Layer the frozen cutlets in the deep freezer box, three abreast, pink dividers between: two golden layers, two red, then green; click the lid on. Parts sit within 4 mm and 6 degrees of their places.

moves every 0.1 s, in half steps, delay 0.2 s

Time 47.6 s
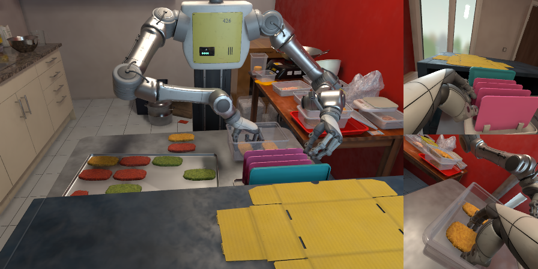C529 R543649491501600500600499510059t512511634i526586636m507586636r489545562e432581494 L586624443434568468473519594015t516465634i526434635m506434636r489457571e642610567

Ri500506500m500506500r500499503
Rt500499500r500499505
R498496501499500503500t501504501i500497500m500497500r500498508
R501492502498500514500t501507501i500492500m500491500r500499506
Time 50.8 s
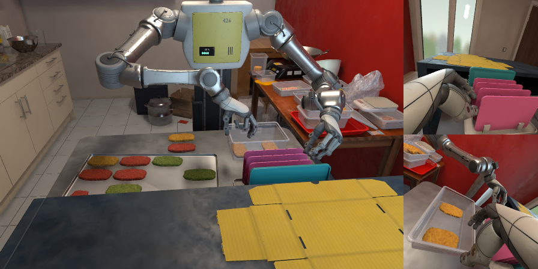C529 R530626478501600500597499477064t512511634i526591635m507591635r489543572e419571494 L586624443434568468473519594015t516465634i526434635m506434636r489457571e642610567

R420492442498538501500
R424496440498538501500
R427500437498540501500
R430502433500540500500e473496517
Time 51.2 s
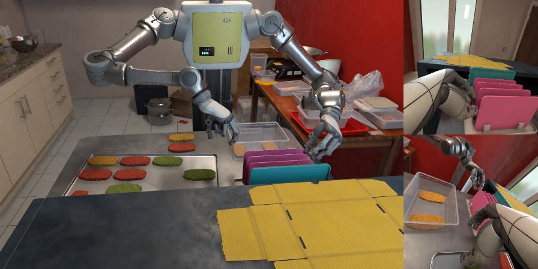C529 R514624465501600499587499451064t512511634i526591635m507591635r489543572e407571501 L586624443434568468473519594015t516465634i526434635m506434636r489457571e642609567

R433506432500540500500
R436510428498538501500
R440514427498538501500
R441514426498540501500
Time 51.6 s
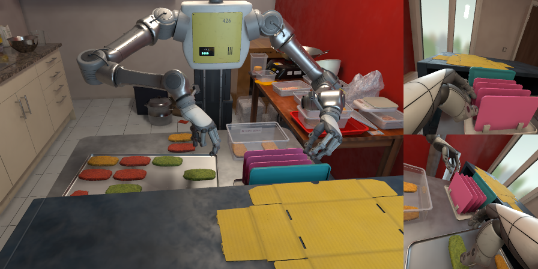C529 R500625451502600500569499428064t512511634i526591635m507591635r489543572e400571505 L586624443434568468473519594015t516465634i526434635m506434636r489457571e642610567

R441516426498540501500
R441514426498540501500
R441516426498540501500
R443516425498538501500
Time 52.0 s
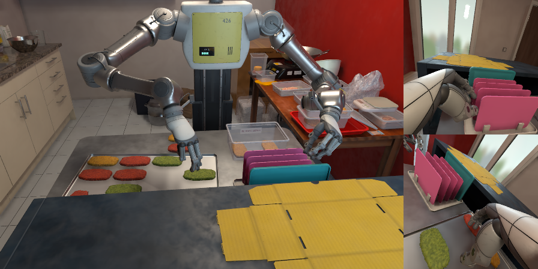C529 R487628434501600499546499411064t512511634i526591635m507591635r489543572e400574507 L586624443434568468473519594015t516465634i526434635m506434636r489457571e642610567

R442516423498538501500
R443514425497538499500e528508485
R447516432497536499500
R455518441498532501500
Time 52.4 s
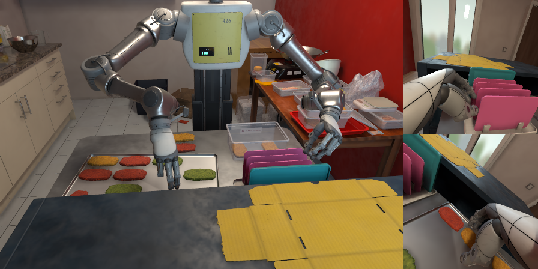C529 R475632418501600499520499402065t512511634i526591635m507591635r489543572e403577506 L586624443434568468473519594015t516465634i526434635m506434636r489457571e642610567

R468526460498522501500
R485530478498512501500
R495526494
R500514500498502501500
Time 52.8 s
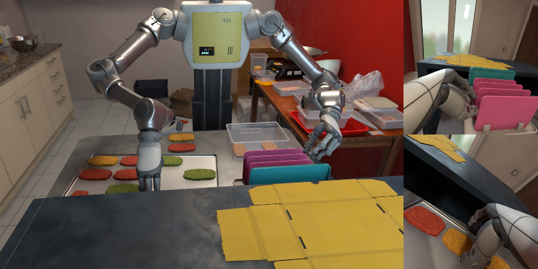C529 R467636408501600499501499400065t512511634i526591635m507592635r489543572e408578503 L586624443434568468473519594015t516465634i526434635m506434636r489457571e642609567

R499504503
R499500503
hold
hold
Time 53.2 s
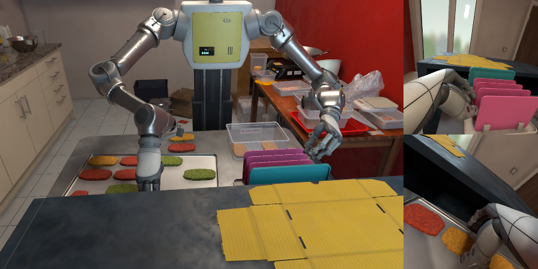C529 R466640406501600498498498400065t512511634i526591635m507592635r489543572e410581503 L586624443434568468473519594015t516465634i526434635m506434636r489457571e642609567

hold
hold
R501496502
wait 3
R501516506500498500500t500502500i500498500m500498500
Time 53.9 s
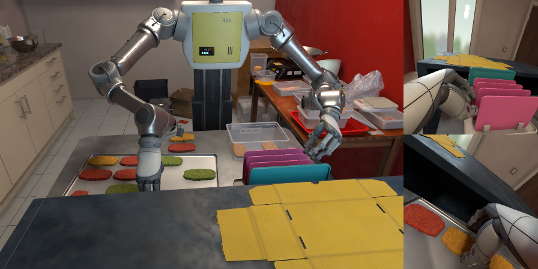C529 R466640406501600498498498400065t512511634i526591635m507592635r489543572e410581503 L586624443434568468473519594015t516465634i526434635m506434636r489457571e642609567

R502532508
R502536508t500501500
R502528504
R500520504
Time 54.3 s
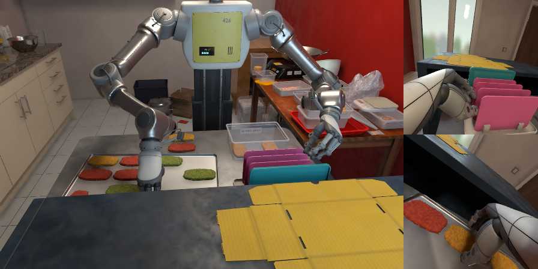C529 R467644407500600498499498400061t512512634i526590635m507590635r489543572e411583504 L586624443434568468473519594015t516465634i526434635m506434636r489457571e642609567

R500512504
R500508504
R499508503
R499506503
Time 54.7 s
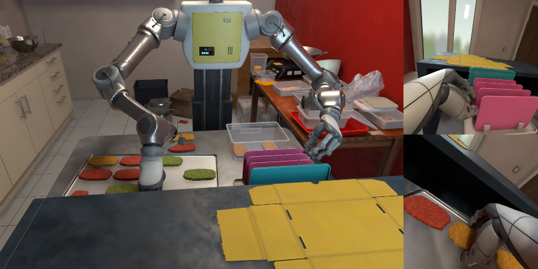C529 R467648407500600498499498400061t512512634i526590635m507590635r489543572e412585504 L586624443434568468473519594015t516465634i526434635m506434636r489457571e642609567

hold
hold
Rt501503500i500497500m500497500
Rt501505500i500495500m500495500
Ri500495500m500495500
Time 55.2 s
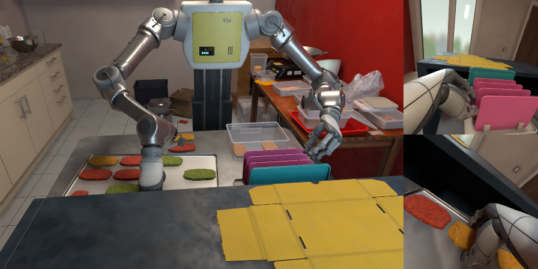C529 R467649407500600498499498400061t512512634i526589635m507589635r489543572e412586504 L586624443434568468473519594015t516465634i526434635m506434636r489457571e642609567

Rt500501500i500495500m500495500
Rt500504500i500499500m500499500r500500499
Rt501509500i499498500m500498500r500500497
Rt501509500r500500497
Rt501510500i500497500r500500497
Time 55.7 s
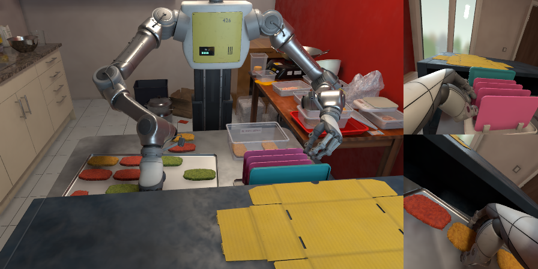C529 R467649407500600498499498400057t512512634i526585636m507585635r489543571e412586504 L586624443434568468473519594015t516465634i526434635m506434636r489457571e642609567

R499500503t501509499m500497499r500500497
Rt501509499r500500497
R498488501498498501500t501509499i500496499m500496499r500500497
R499468503e494480492
